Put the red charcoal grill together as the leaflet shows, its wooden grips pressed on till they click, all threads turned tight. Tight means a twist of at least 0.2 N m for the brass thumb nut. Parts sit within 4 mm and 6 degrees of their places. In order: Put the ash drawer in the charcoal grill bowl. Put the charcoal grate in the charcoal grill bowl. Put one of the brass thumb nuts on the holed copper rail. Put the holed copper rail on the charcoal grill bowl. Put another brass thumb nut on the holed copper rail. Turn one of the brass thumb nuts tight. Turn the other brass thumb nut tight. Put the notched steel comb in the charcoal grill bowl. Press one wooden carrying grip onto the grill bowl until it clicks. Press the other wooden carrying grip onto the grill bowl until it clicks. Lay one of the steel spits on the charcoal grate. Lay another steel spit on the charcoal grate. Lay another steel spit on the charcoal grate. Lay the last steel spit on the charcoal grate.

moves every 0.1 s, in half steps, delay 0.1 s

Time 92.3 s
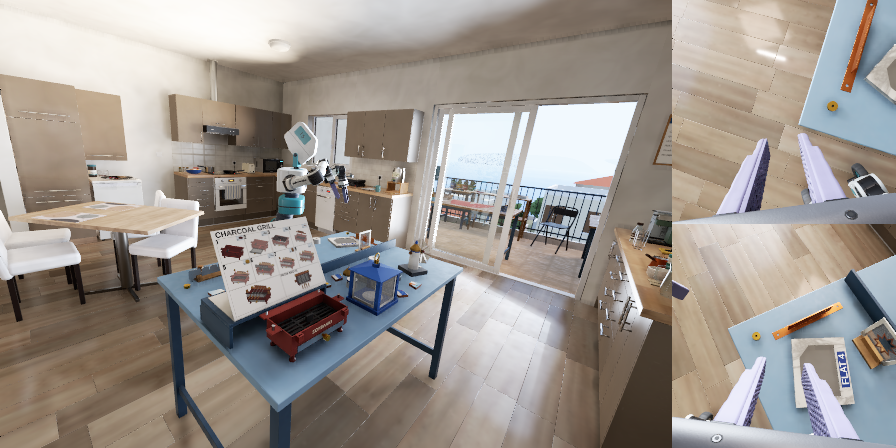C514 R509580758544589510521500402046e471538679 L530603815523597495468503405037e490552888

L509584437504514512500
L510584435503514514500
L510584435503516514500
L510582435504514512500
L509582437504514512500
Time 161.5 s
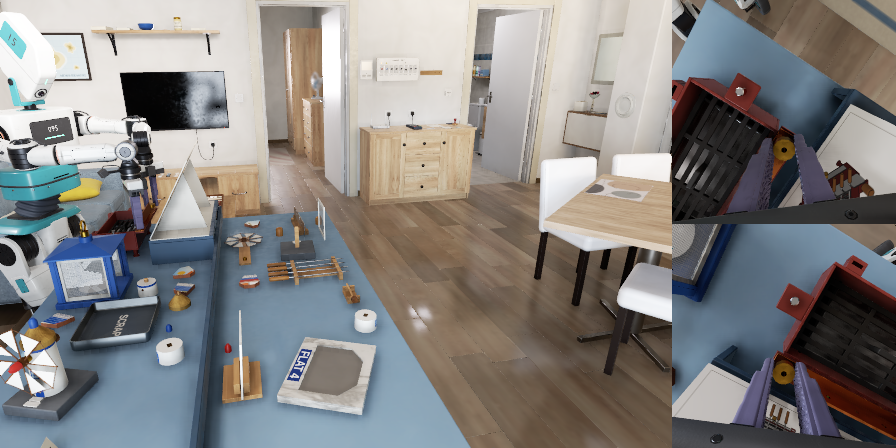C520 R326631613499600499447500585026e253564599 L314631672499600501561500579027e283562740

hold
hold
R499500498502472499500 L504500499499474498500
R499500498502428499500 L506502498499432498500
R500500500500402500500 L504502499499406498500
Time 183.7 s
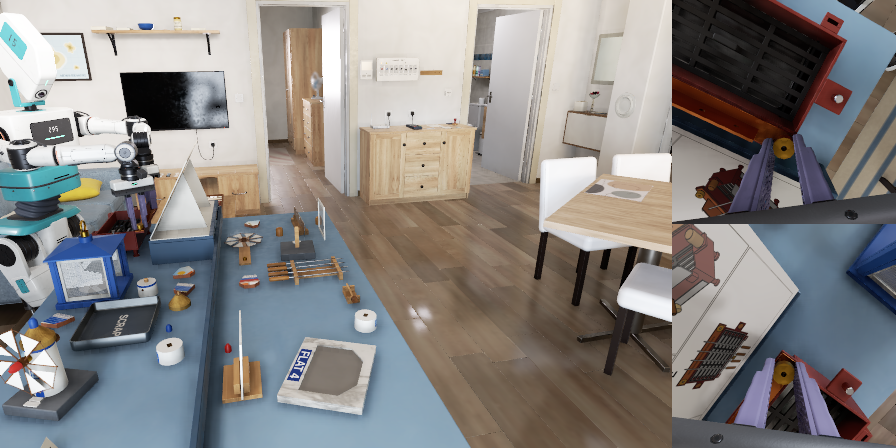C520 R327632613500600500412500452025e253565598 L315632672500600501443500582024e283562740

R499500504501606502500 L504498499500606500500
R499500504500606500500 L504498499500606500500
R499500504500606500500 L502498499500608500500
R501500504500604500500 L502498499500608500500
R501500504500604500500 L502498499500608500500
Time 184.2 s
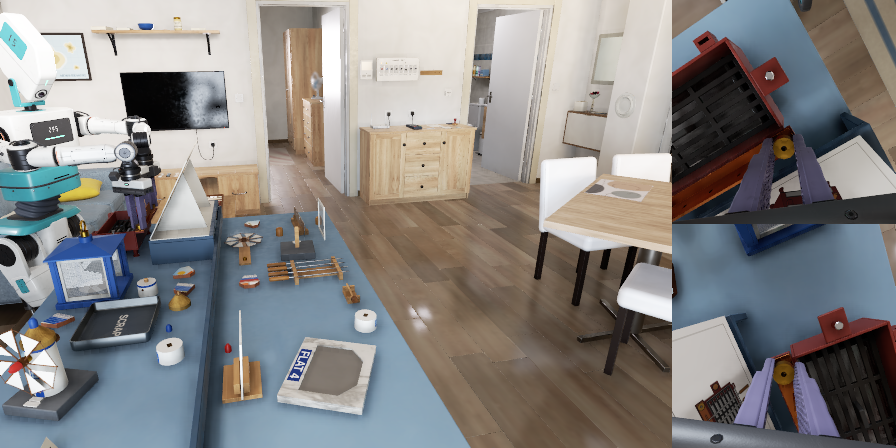C520 R326632613500600500409500541025e253565599 L315632672501600500530500595024e283562740

R503500503500600500500 L502498499501602502500
R503500503500566500500 L502498499501564502500
L504498499500522500500
L504498501500504500500
hold
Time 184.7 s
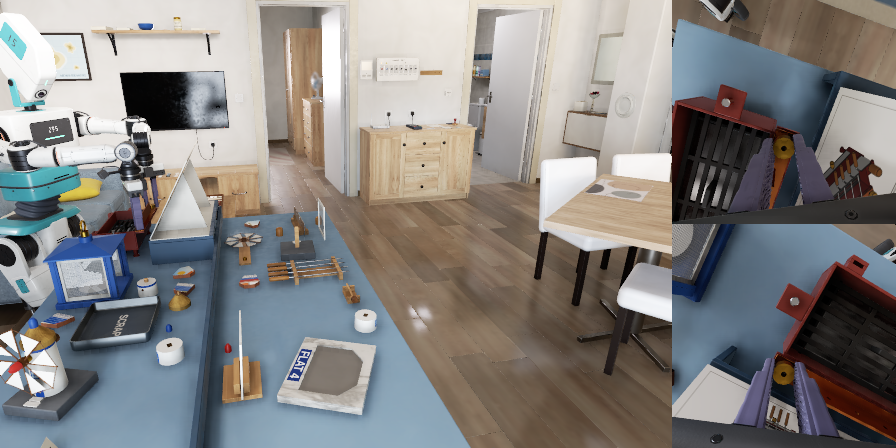C520 R326632613499600500447500585025e253565599 L314632672500600500579500562024e283562740

R500500500500500500500 L500500500500500500500
hold
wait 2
R502500499500500500510 L502500499500500500510
R502500499500500500509 L502500499500500500509
hold
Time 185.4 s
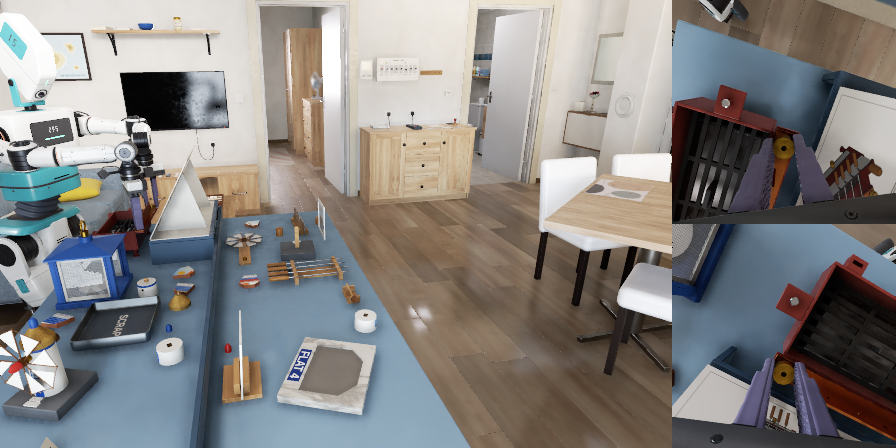C520 R326632613500600500448500585030e253565599 L314632672500600500579500561024e283562740

hold
R500500500500498500500 L498500501500498500500
R501500502500466500500 L498500501500466500500
R501500504500424500500 L502498501500424500500
R501500502500400500500 L502498501500400500500
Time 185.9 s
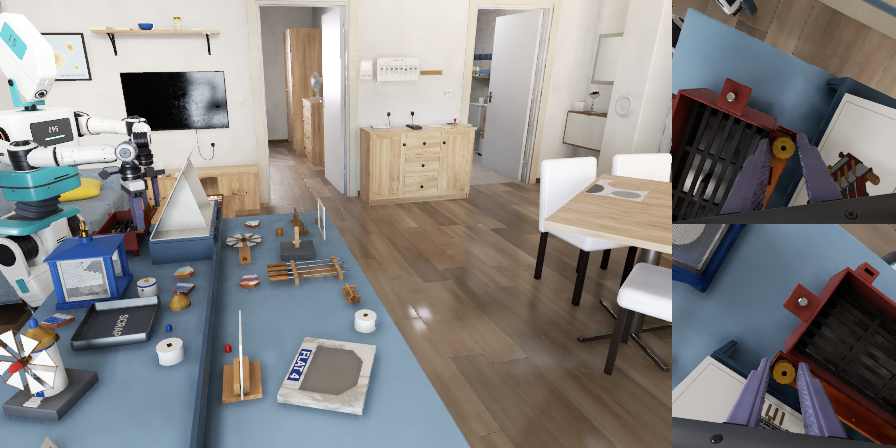C520 R326632613500600500426500567034e253565599 L315632672500600500559500581033e283562740

R500500500500394500500 L500500500500394500500
R500500500500394500500 L499500498500394500500
R500498500500396500500 L500500500500396500500
R502498499500396500500 L500500500500394500500
R502500499500394500500 L500500500499394498500
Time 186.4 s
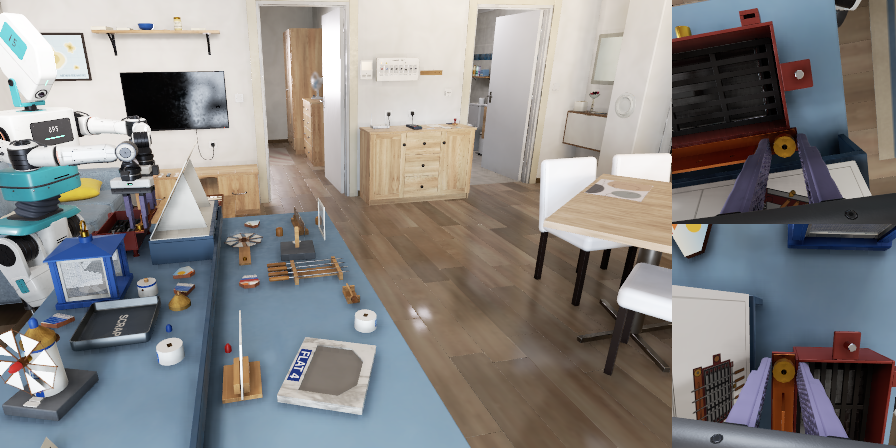C520 R326632613500600500402500483034e253565599 L315632672500600501472499596033e283562739

R500500500500394500500 L500500500499394498500
R500500500502394499500 L501500502500394500500
R500500500502394499500 L500500500498394501500
R500500500500394500500 L499500498498394501500
R500500500500394500500 L500500500500394500500
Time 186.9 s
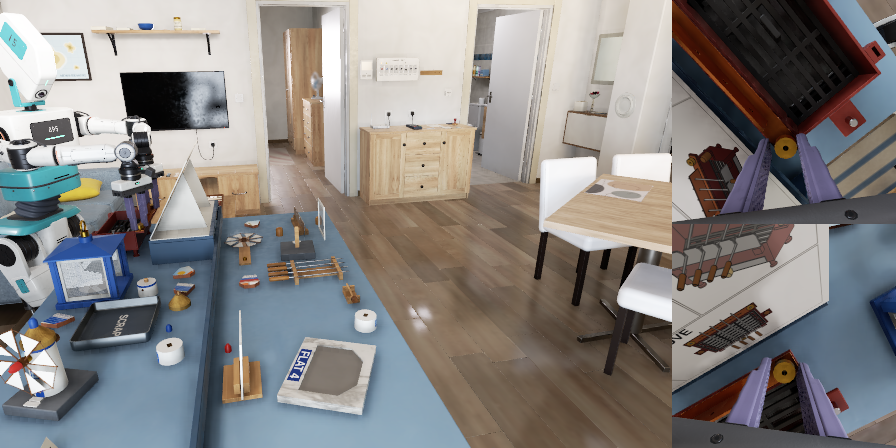C520 R326632613500600500473500404034e253564598 L315632672500600500401500516033e283562740

R500500500500394500500 L500500500500396500500
R500500500500394500500 L500500500500396500500
R500500500500394500500 L500500500500394500500
R500500500500394500500 L500500500499394498500
R500500500500396500500 L500500500499394498500
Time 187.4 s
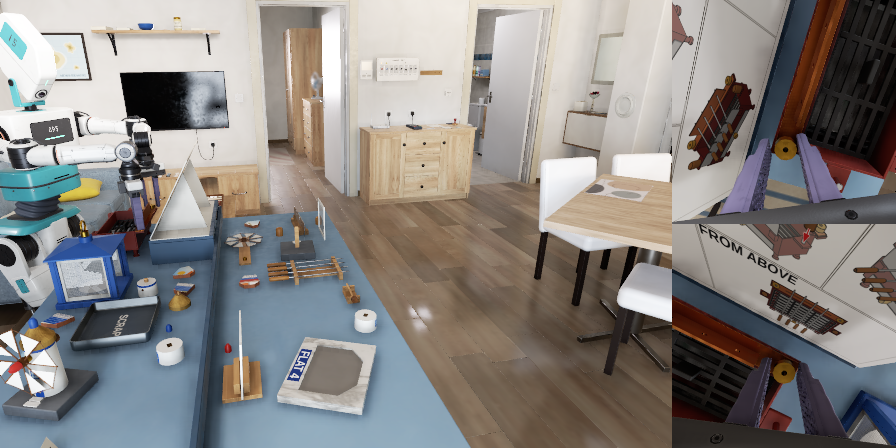C520 R327632613500600500560500420034e253564599 L315632672500600500427500432033e283562739

R500500500500396500500 L500500500500394500500
R500500500500394500500 L500500500500394500500
R500500500500394500500 L500500500500394500500
R500500500500394500500 L500500500500394500500
R500500500501394502500 L500500500500394500500
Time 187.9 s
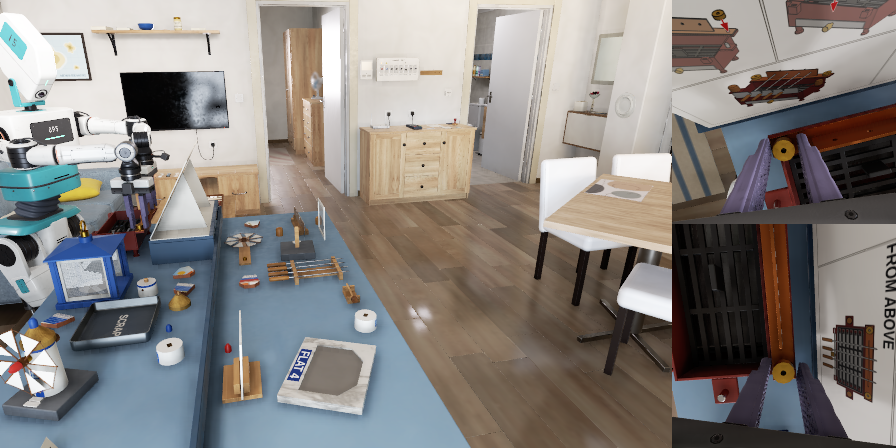C520 R327632613500600500600500508034e253564598 L315632672500600500520500402033e283562740

R500500500501394502500 L500500500500396500500
R500500500500394500500 L500500500500394500500
R500500500500394500500 L500500500500394500500
R500500500500394500500 L500500500500394500500
R500500500500396500500 L500500500500396500500
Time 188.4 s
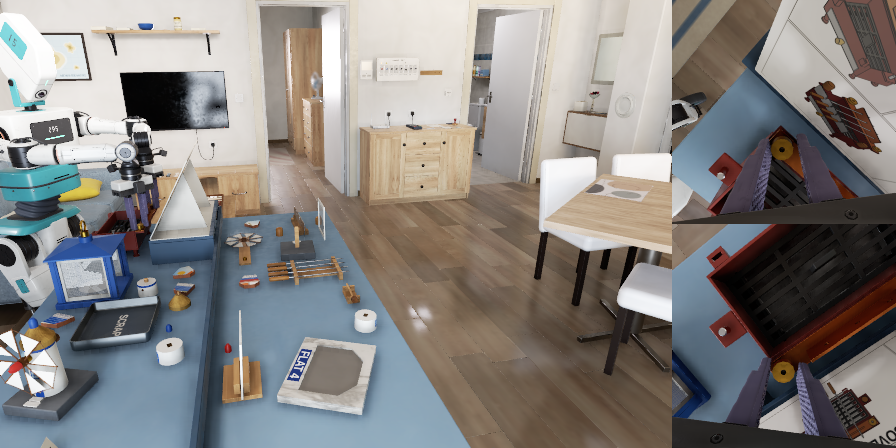C520 R327632613499600500545500589034e253563599 L315632672500600500594500465033e283562739

R500500500500428500500 L500500500500428500500
R500500500500470500500 L500500500500470500500
hold
R500500500500500500467 L500500500500500500467
hold
hold
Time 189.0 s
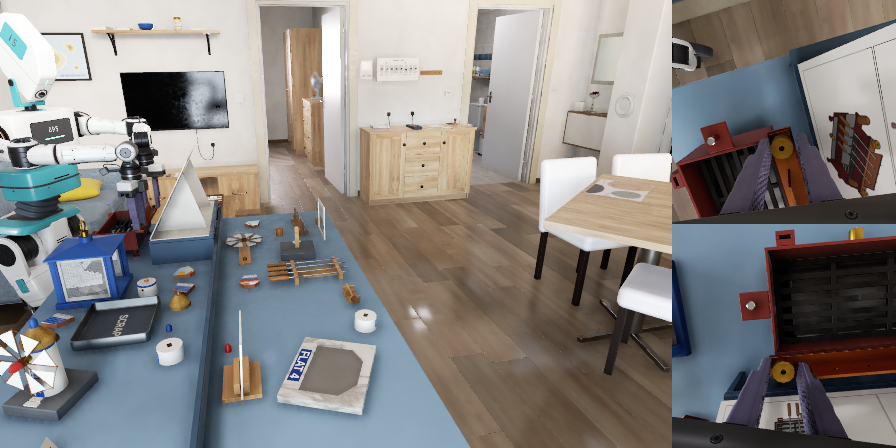C520 R327632613500600500503500600034e253563599 L315632672500600500600500508033e283562739

hold
L504500501
hold
R501500502500502500500
R501500502500532500500 L504500501499530498500
R501502502500572500500 L504500501499574498500
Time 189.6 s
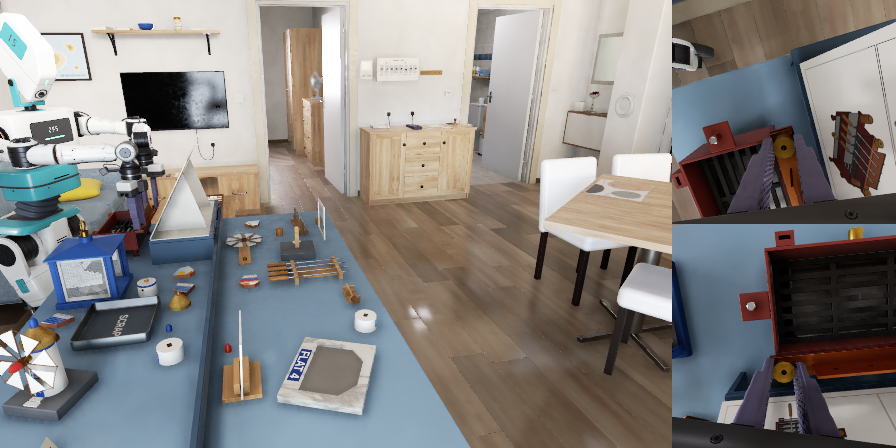C520 R326632613500600500514500599026e253563599 L314632671500600500600500498025e283562740

R501502502500594500500 L504500501500596500500
R501502502500600500500 L505500503500602500500
R501502502500602500500 L505500503499602498500
R501502502500602500500 L507500502499602498500
R501502502500602500500 L507500502500602500500
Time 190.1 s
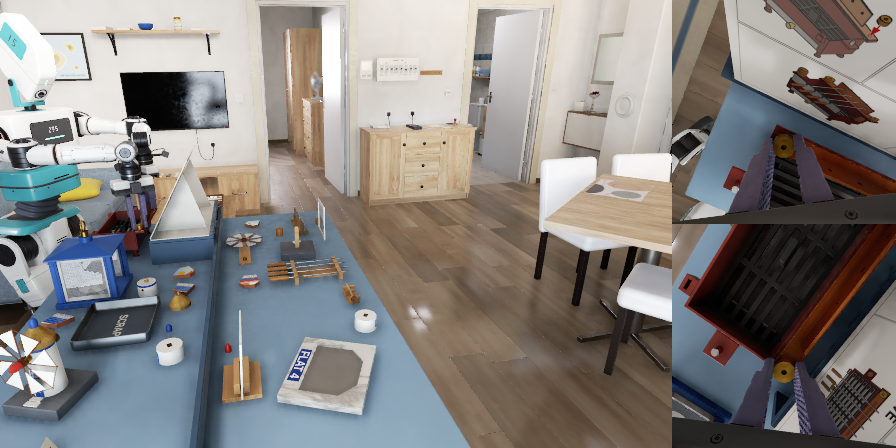C520 R326632613500600500583500555026e253564599 L314632671500600500565500424024e283562740

R501502502500600500500 L506500500500602500500
R501502502500600500500 L508500500499602498500
R501502502500602500500 L508500500499604498500
R501502502500602500500 L508500500499604498500
R501502502500602500500 L508500498499602498500
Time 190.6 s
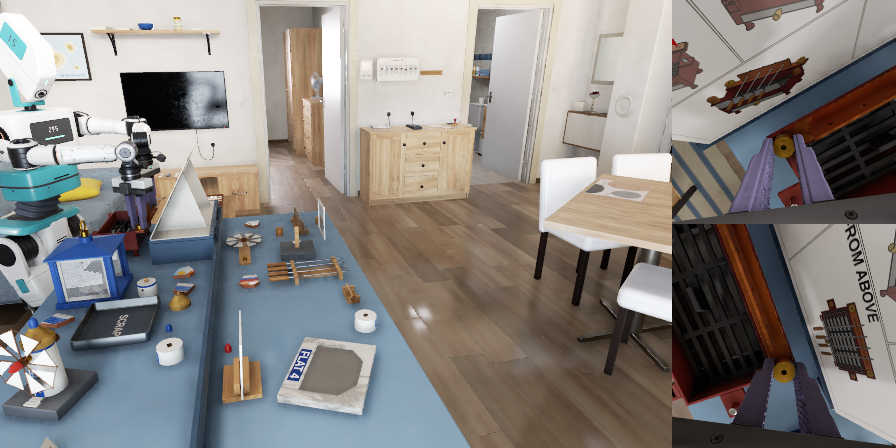C520 R326632613500600500593500462026e253564599 L314632672500600501473501404024e283562740

R501502502500600500500 L508500498500602500500
R501502502500600500500 L508500498500602500500
R501502502500602500500 L507500496498602499500
R501502502500602500500 L507498496498604499500
R501502502499602498500 L505498497498604499500
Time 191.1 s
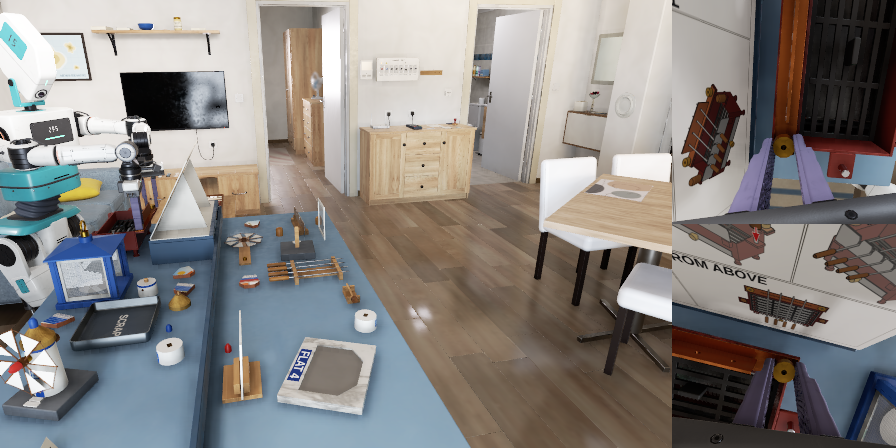C520 R326632613499600500511500401026e253565599 L314632672500600501403500477024e283562739

R501502502499602498500 L505498497498602501500
R501502502500600500500 L505498495498602501500
R501502502500600500500 L503498495498604501500
R501502502500602500500 L503498495498604501500
R501502502500602500500 L503498497498602501500
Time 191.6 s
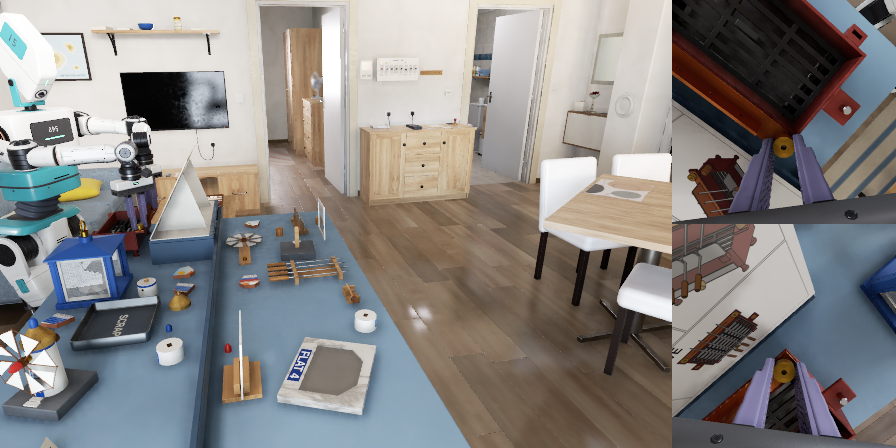C520 R326632613500600500431500428026e253565599 L315632672501600501420500560024e283562740

R501502502500602500500 L501498498499602502500
R500502500500600500500 L501498498501602502500
R500502500500600500500 L501498498500604500500
R502502499500602500500 L501498498500604500500
R500502500500602500500 L502498499500602500500
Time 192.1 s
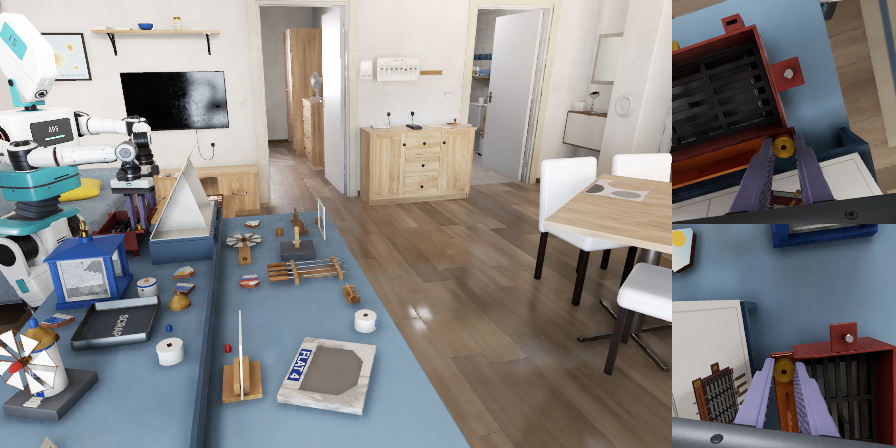C520 R326632613500600500401500516025e253565599 L315632672500600500504500600024e283562740

R500502500500602500500 L500498500500602500500
R499502498500574500500 L500498500502574499500
R499502498500534500500 L501498502502532499500
hold
L501500502500502500500
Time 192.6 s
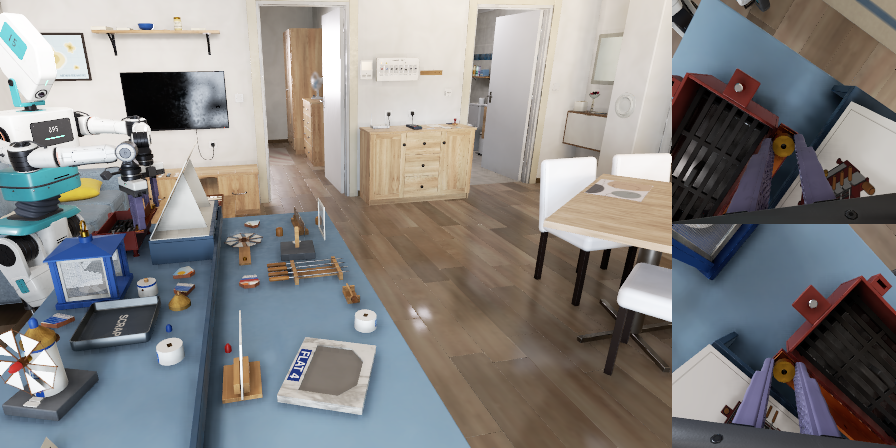C520 R327632613500600500428500570026e253566599 L315632671501600500561499579026e283562739

L501500502500502500500
R500502500500518500500 L501500502500518500500
R500502500500540500500 L501502502500540500500
R500502500500536500500 L501502502502536499500
R500502500500516500500
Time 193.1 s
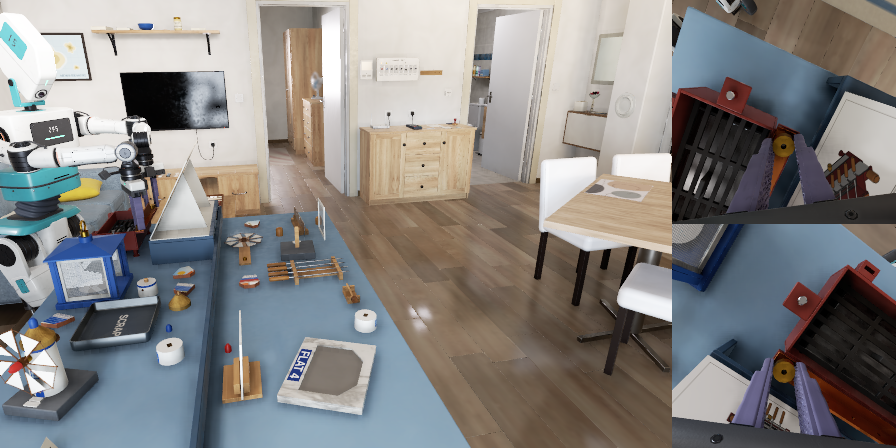C520 R327632613500600500443500582027e253566599 L315632671501600500576500565025e283562740

hold
L501502502500500500500
hold
R500502500501502502510 L501502502500500500510
R500502500501502502507 L501502502501500502508
R500502500500500500500
hold
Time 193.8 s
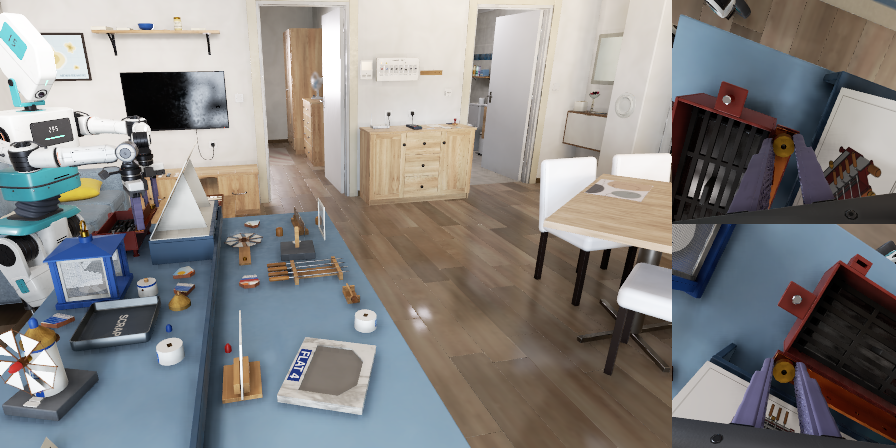C520 R326632613499600500445500584036e253566599 L315632671500600500577500564025e283562739

R500498500 L500500500500498500500
R500498500500472500500 L500500500500472500500
R500498500500434500500 L500500500500434500500
R500500500500414500500 L500500500500414500500
R500500500500410500500 L500500500499410498500
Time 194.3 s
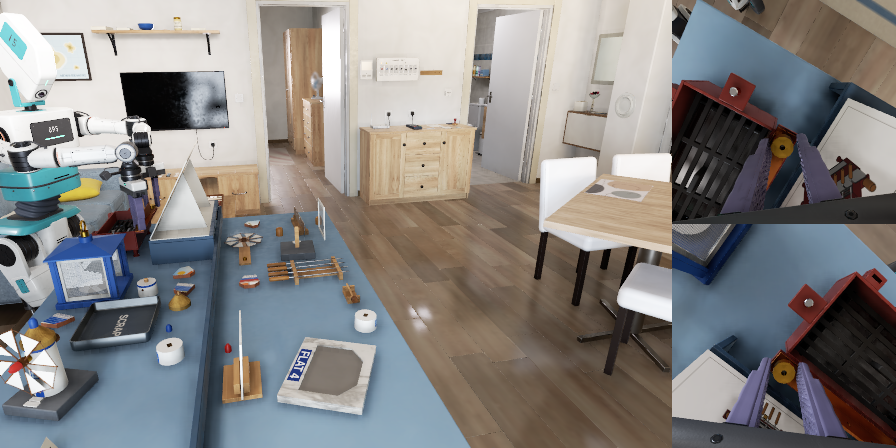C520 R326632613500600500426500568033e253566599 L315632672500600500559500581033e283562739

R500500500500410500500 L499500498499410498500
R501500502500410500500 L500500500500410500500
R501500502500436500500 L500500500500436500500
R500500500500474500500
L500500500500496500500
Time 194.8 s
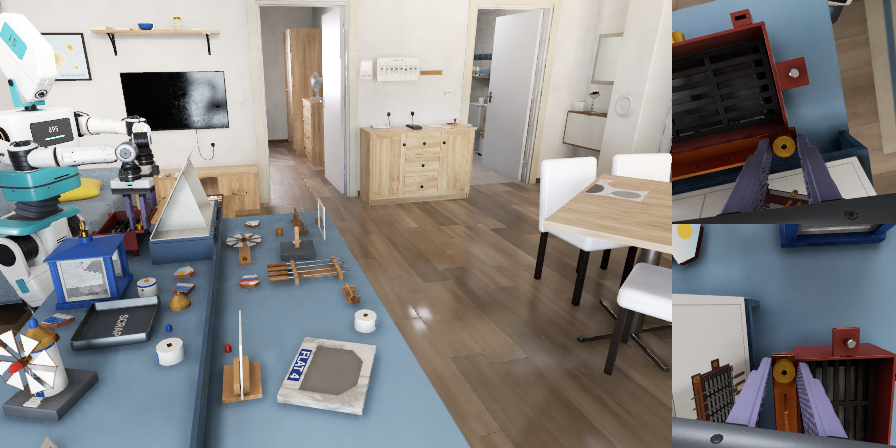C520 R326632613500600500400500494033e253566599 L315632672501600501483500599033e283562739

R500500500500500500467 L500500500500500500467
hold
hold
hold
hold
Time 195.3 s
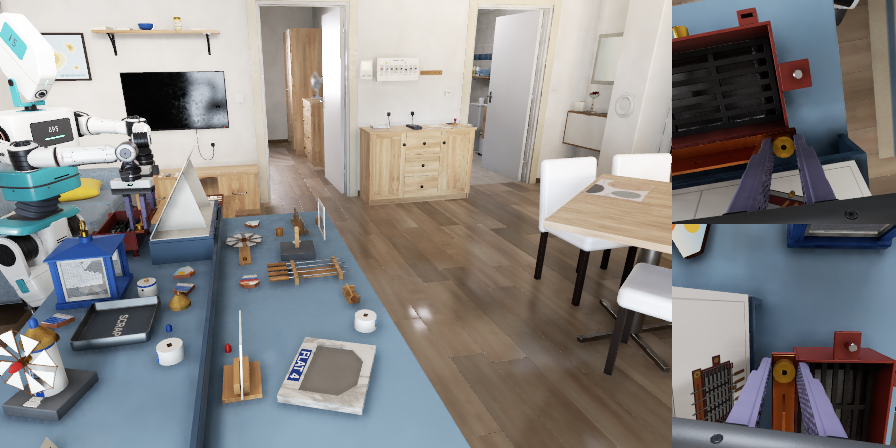C520 R326632613500600500400500493026e253566599 L315632672501600501483499598026e283562739

hold
hold
R500500500500518500500 L499500498498516501500
R500500500500540500500 L499500498498538501500
R502500499500536500500 L500502500500536500500
R500500500500516500500
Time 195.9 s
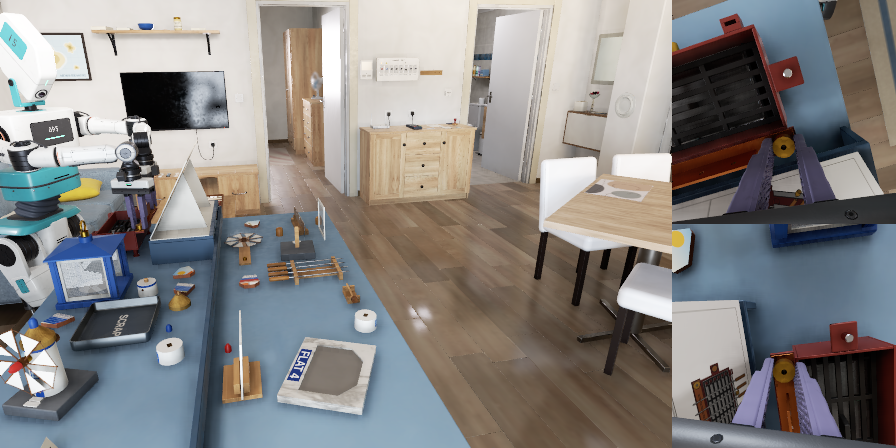C520 R326632613500600500401500512027e253566599 L315632672500600500502500600026e283562740

R500500500 L500502500500504500500
R500500500500502500500
hold
R500500500500518500500 L500500500500516500500
R500500500500540500500 L500500500500538500500
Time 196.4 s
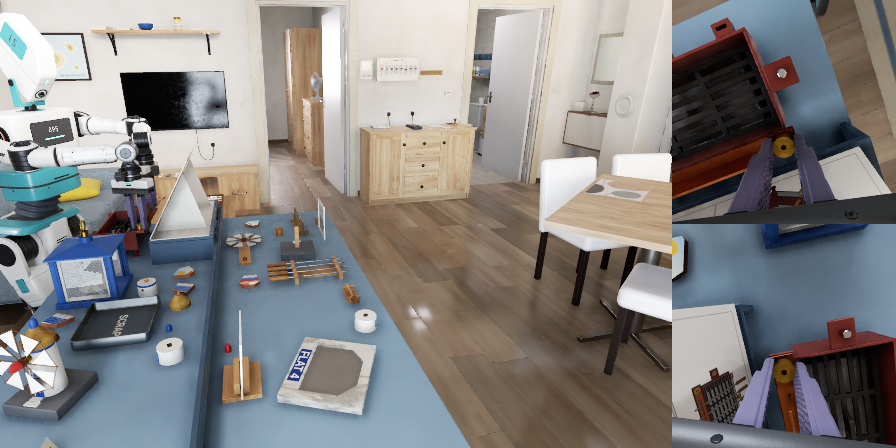C520 R326632613500600500401500516026e253566599 L315632672500600500505500600025e283562740

R500500500500536500500 L502500499500536500500
R500500500500516500500
hold
hold
R500500500500524500500 L500500500500526500500
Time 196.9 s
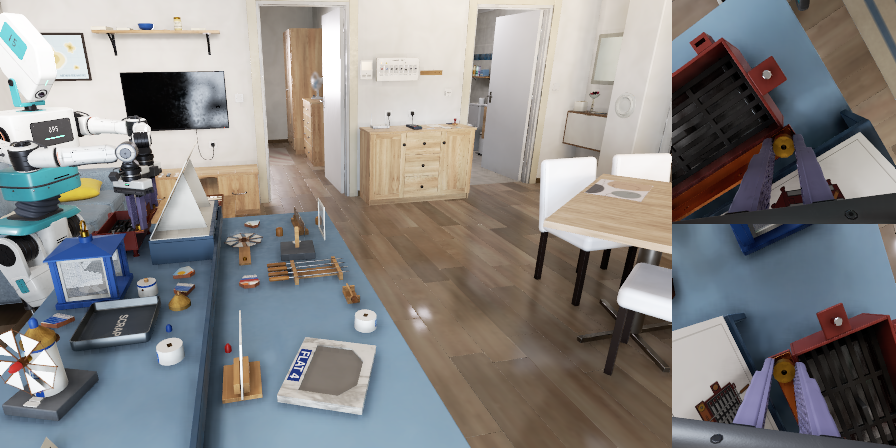C520 R326632613500600500406500535026e253566599 L315632672500600500523500597024e283562740

R500500500500544500500 L500500500502546499500
R500500500500530500500 L498500501502534499500
R500500500500510500500
hold
hold
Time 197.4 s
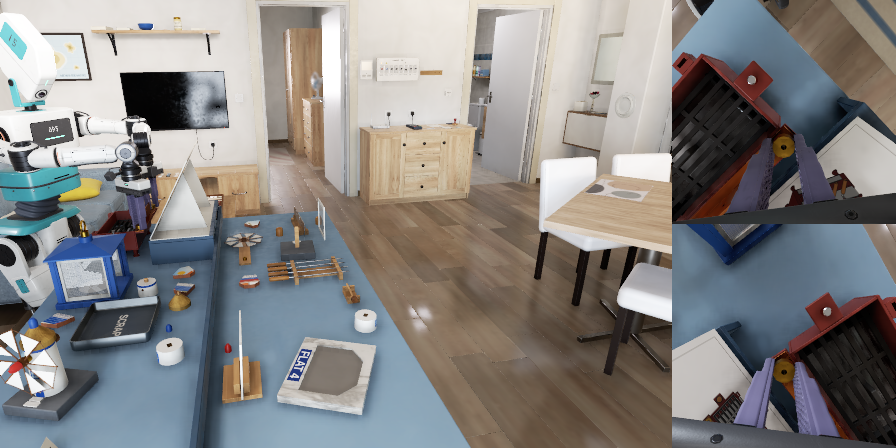C520 R327632613500600500415500553025e253566599 L315632672501600500543499590026e283562739

R500500500500526500500
R500500500500546500500
R499500498500534500500
hold
hold
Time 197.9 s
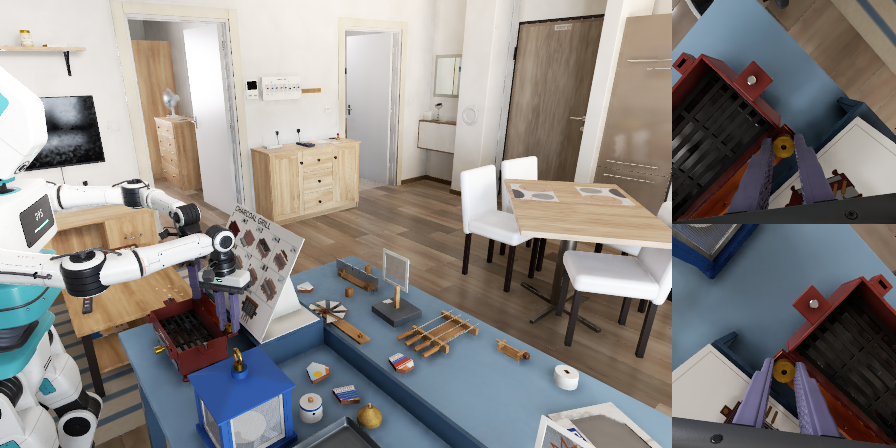C520 R427667502500600500405500530026e367601456 L391667549500600501499499600026e332597595

hold
hold
R500500500500502500510 L500500502500502500510
R500500500500502500508 L500500502500502500508
hold
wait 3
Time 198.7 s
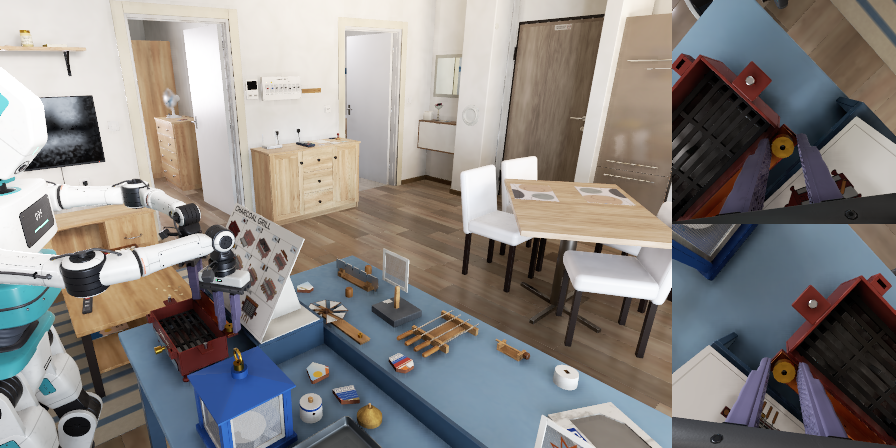C520 R427668501500600500405500531034e367601456 L390667549500600501500499600034e332597596

R500490500 L500492498
R500474500 L500474498
R500456500 L500454498
R500442500 L500442498
R500444500 L500444500
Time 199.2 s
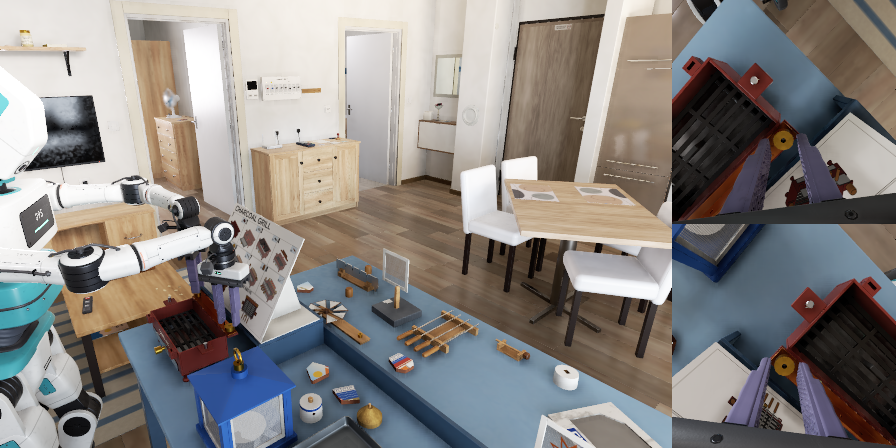C520 R427660501500600500405500531034e367599456 L391660549500600501500499600034e332594596

R500456502 L500456500
R500472502500474500500 L500474500500476502500
R500488500500430500500 L500490500500434500500
R500500498500402500500 L500498500500406500500
R500502500500394500500 L500500502500398500500
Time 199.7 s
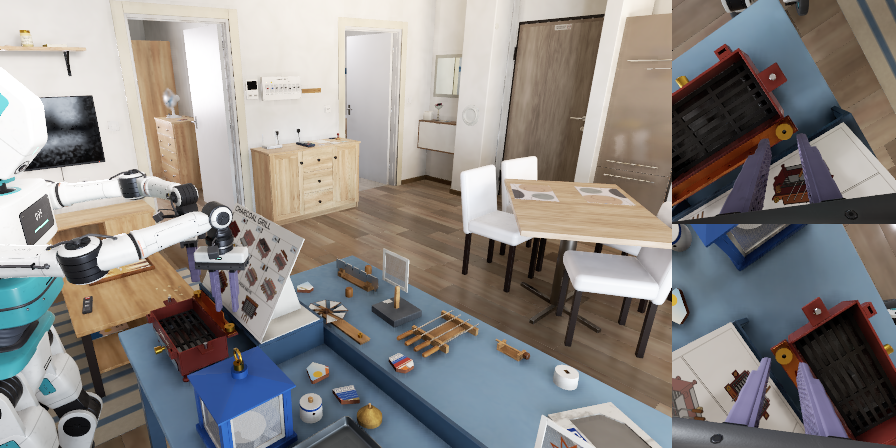C520 R427652501500600500401500487034e367594456 L391652549500600501458500591034e332589595

R500500500500390500500 L500500500500396500500
R500500500500390500500 L500500500500396500500
R500500500500392500500 L500500500500398498500
R500500500500392500500 L500500500500398498500
R500500500500390500500 L500500500498396500500
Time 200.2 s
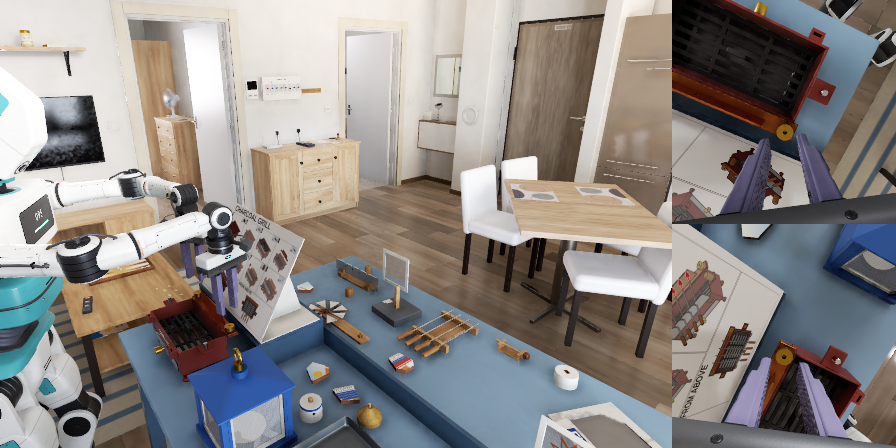C520 R427652501500600500452500412034e367593457 L390652549500600501403500525034e332589595

R502500500500390500500 L500500500498396500500
R502500500500392500500 L502500500500396500500
R500500500500392500500 L500500500500398500500
R500500500500416500500 L500500500500422500500
R500500500500460500500 L500500500500462500500
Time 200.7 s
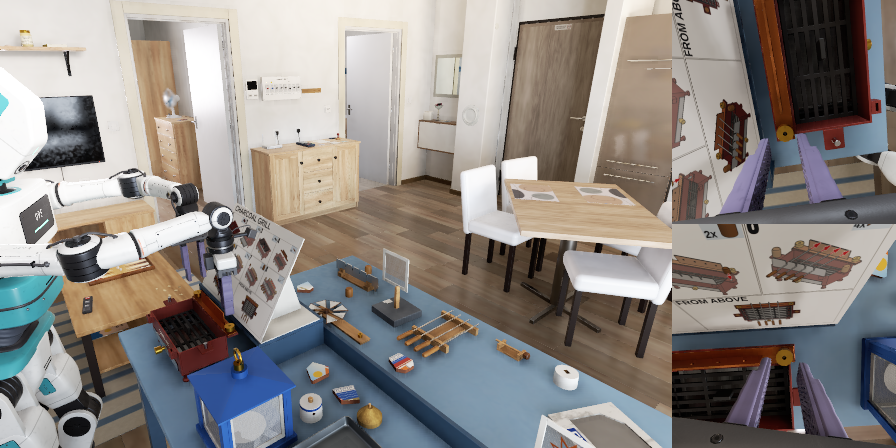C520 R427652501500600500555500416034e367593457 L391652549500600500428500430034e332588595

L500500500
hold
hold
R485480501503502496500 L491484513499492494500
R469460504506504491500 L482466527498482489500
R454440507509508485500 L472450539495476487500
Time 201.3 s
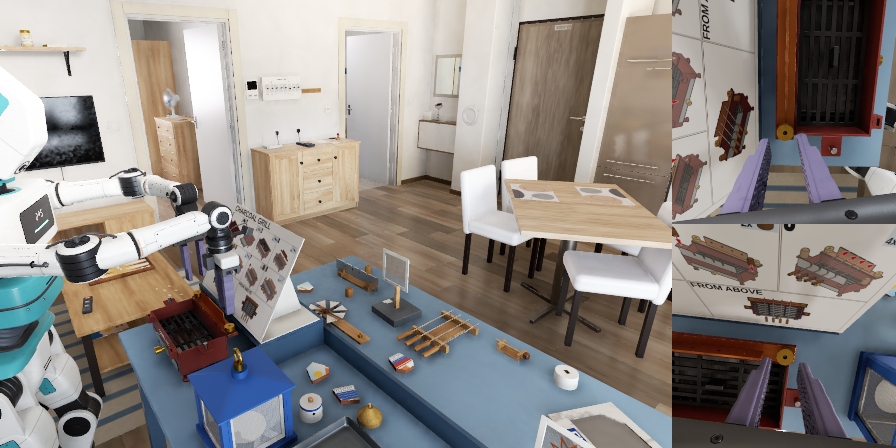C520 R426651502501600500558500419034e367592454 L390651550502600500433501425034e331587598

R445430509509510484500 L466440546495472485500
R441426509509510484500 L465436552495468485500
R439426508509508484500 L467436553493468484500
R439424508511508484500 L467436553493468484500
R441424509511510486500 L465438552495468485500
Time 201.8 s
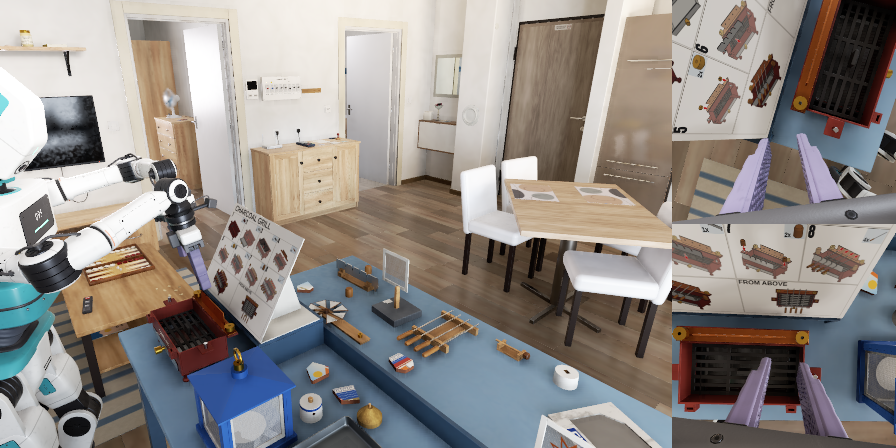C520 R411632504518598508551498414034e362587436 L381635563518598498457506410034e320580619

R441424509511510486500e483468472 L465436550495470485500
R441424509509508484500e482464476 L467436553495470487500
R441424509509508484500 L467436555495468487500
R445428509509508485500 L465438552495468485500
R456444505508506489500 L465438552495468485500
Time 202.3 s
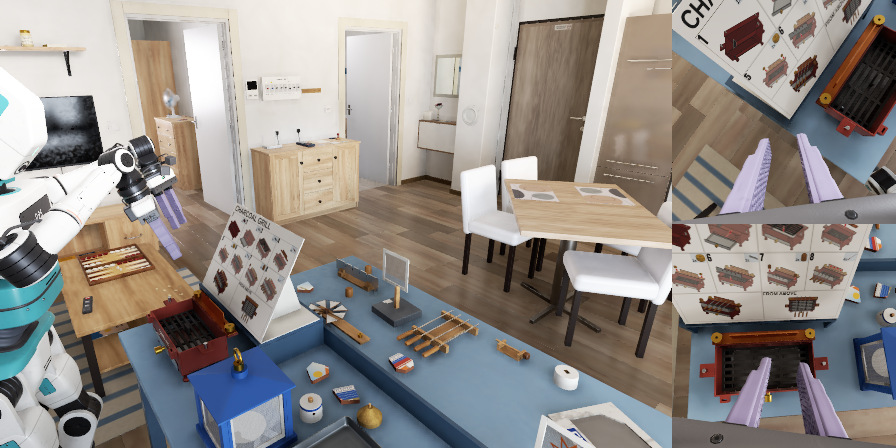C520 R394611506535592516543499410034e358579428 L372617577533594500487505401034e304574634

R469462504505504493500 L467440553495470485500
R485480503 L476452540496476487500
L482466529497484493500
R502502500500500500500 L493482515498492498500
hold
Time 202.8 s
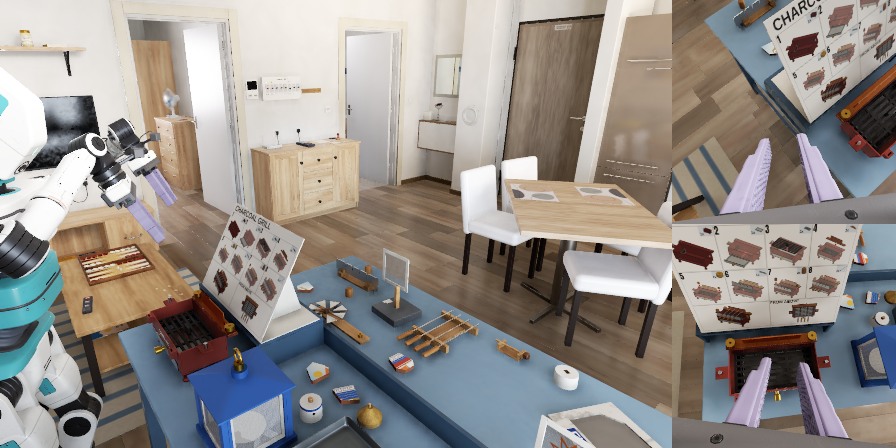C520 R387601507541589518540500408034e356575427 L364602589545589505512500401034e292570642

R500500498
hold
B499500501
B493500505
B482500513
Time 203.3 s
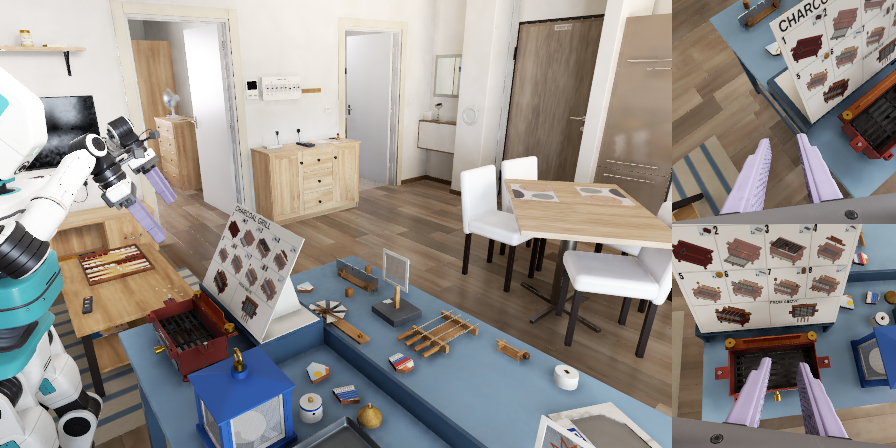C520 R387602507541589518540500409034e356575427 L363602590545589506513500401034e291570642

B469499523
R494496501 L492498500 B457499532
R496498501 L494498501500498498500 B448498538
B442498542
L498498500 B439498545
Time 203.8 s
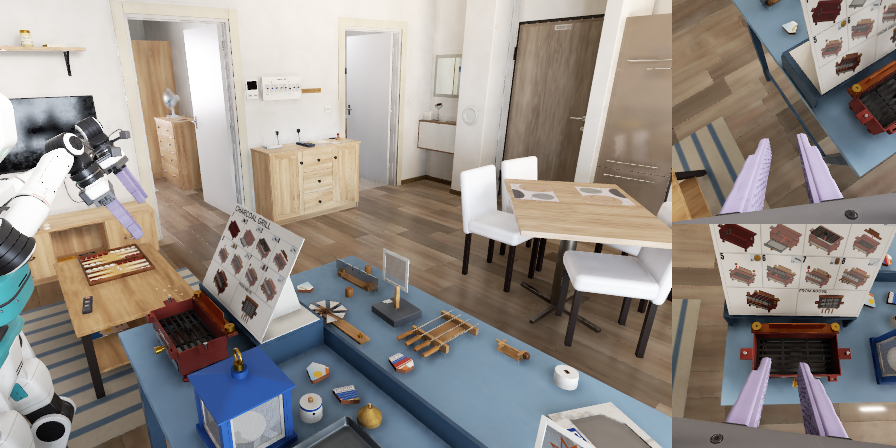C520 R367602514539589523550500414034e347575431 L334602594544589511525500403034e261570638

B440497545
B443497543
B448498539
B456499533
B466499526
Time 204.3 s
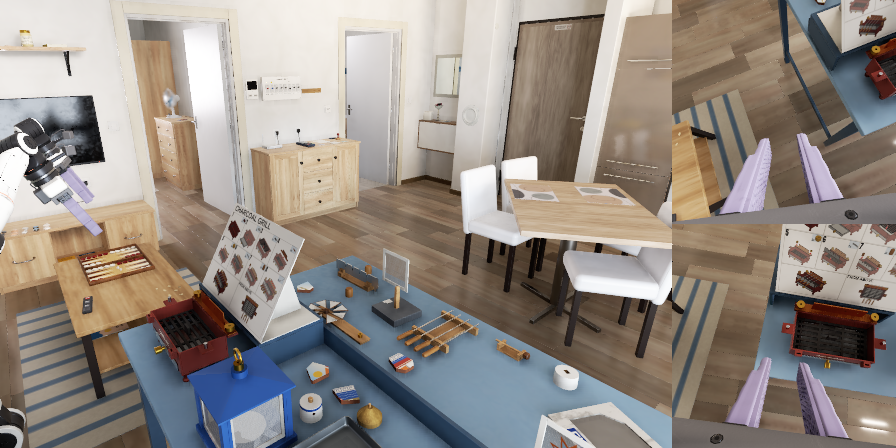C520 R333601520535589529565500424034e327575435 L286601593542589519541500409034e203570622

L504502501 B478499517
R504502499 L506502499 B492500507
B503500506
B510500515
B515501529
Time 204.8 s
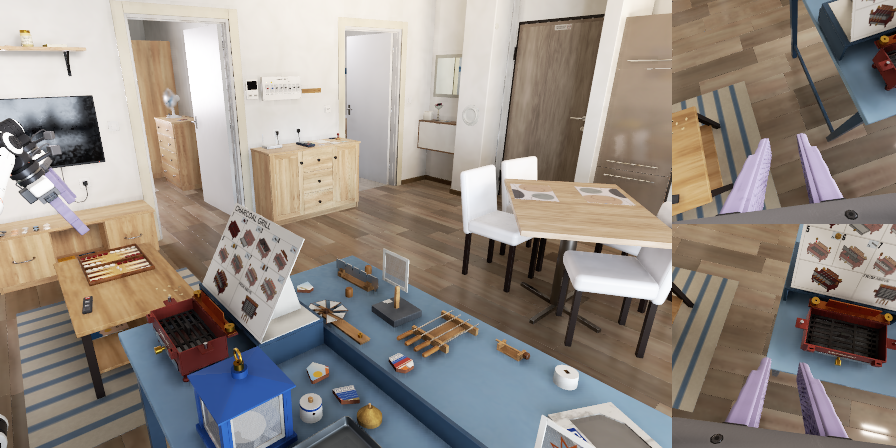C520 R328602523533589531568500427034e324575436 L279602594541589521545500411034e194570619

R499500504 B521501541
L497502504 B526501551
R501502504 B530502560
B534502566
B536502571
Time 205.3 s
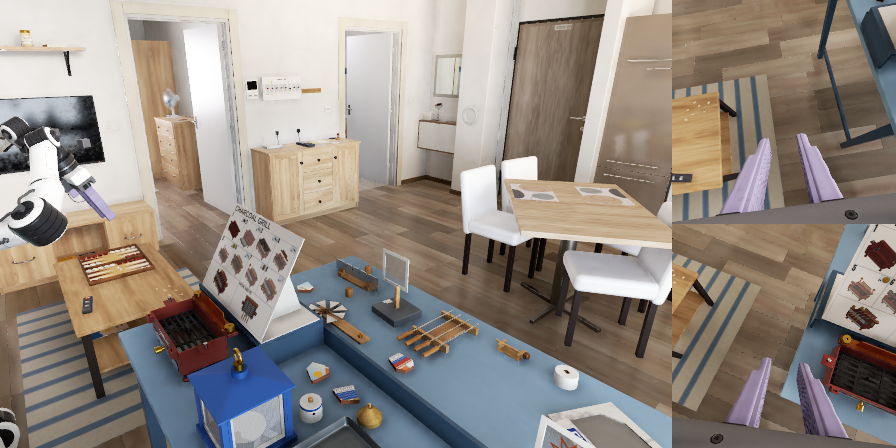C520 R330602559526589537582500443034e346575475 L267602617535589529563500423034e178570624

L500500502 B538503574
B538503575
B537503573
B535502569
B532502563
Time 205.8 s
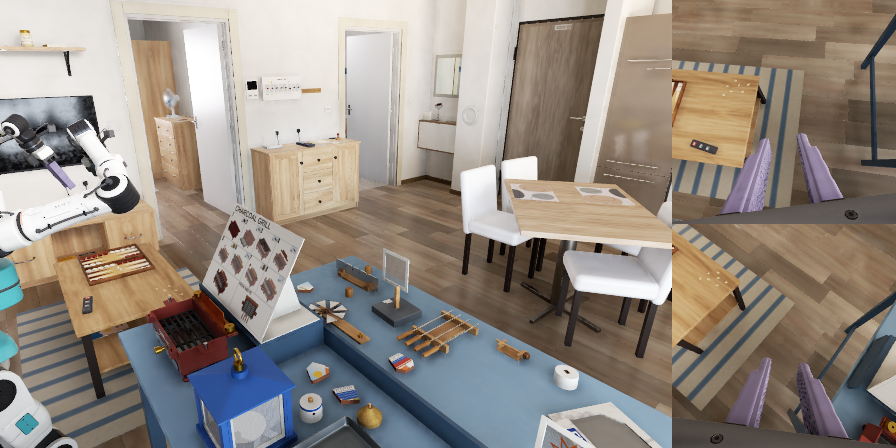C520 R322602602515589542594500466034e358575519 L246602642527589537581500441034e161570625

B528502555
B524501546
B518500535
L502498498 B512500523
R503498496 B506500511
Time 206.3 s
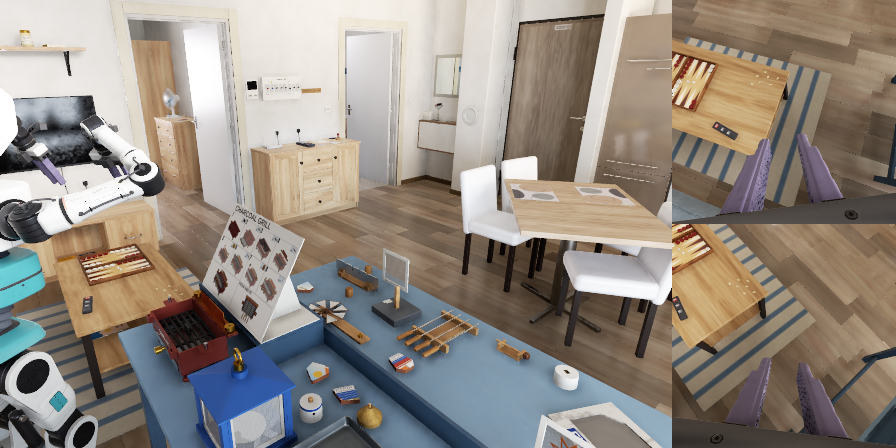C520 R311602630508589544599500483034e360575558 L228602655520589541590500457034e146570623

R503498496 L502498498 B504500501
L502500498 B507500495
B515500492
B524500489
B531500485
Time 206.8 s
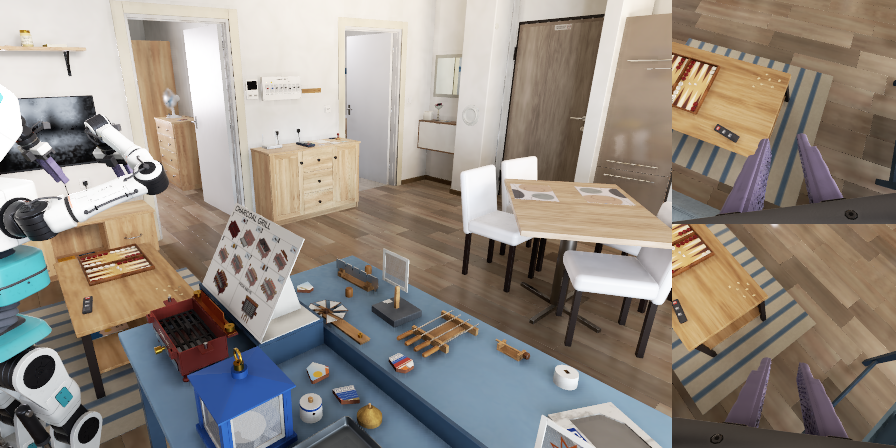C520 R313601633508589545598500483034e362575563 L231601660520589541590500456034e147570627

B537499482
B543499479
R502502500 L502500500500502500500 B549499476
B554499474
B558498472
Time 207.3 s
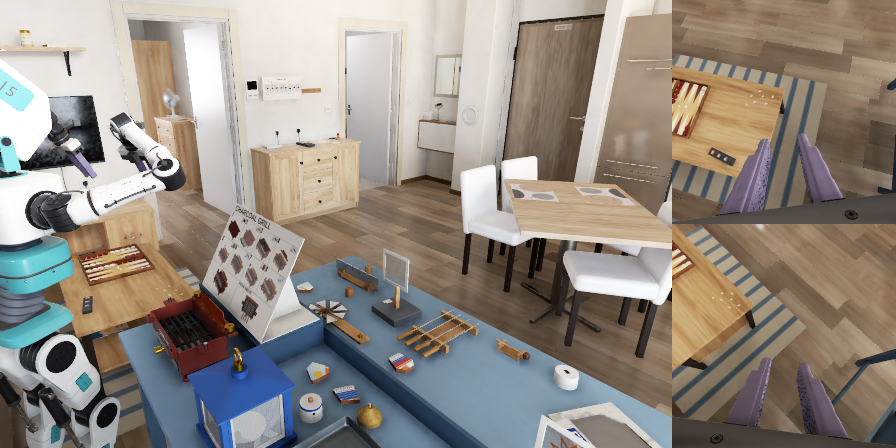C520 R329602649511589544597500475034e371575574 L249602682524589539586500449034e162570654

B562498469
B565498467
B567498467
B569498466
B570498466
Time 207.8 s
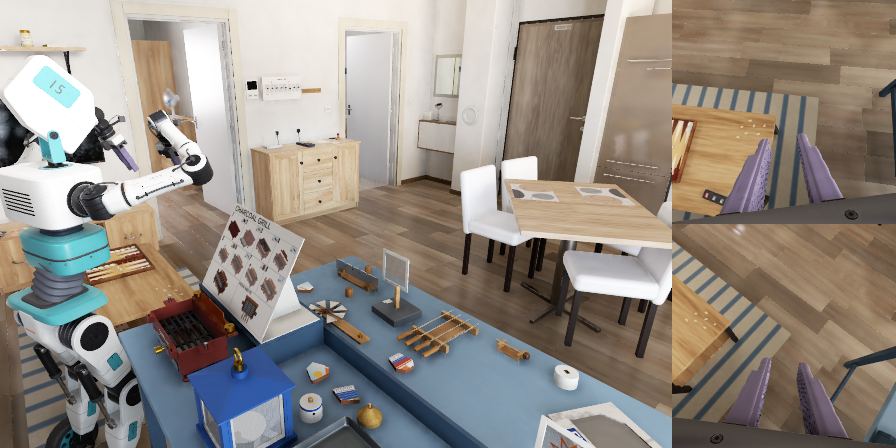C520 R356602670517589542593500463034e388575590 L281602713528589536579500438034e190570695

L502500500 B570498466
B569498466
B567498466
B564498468
B562498469
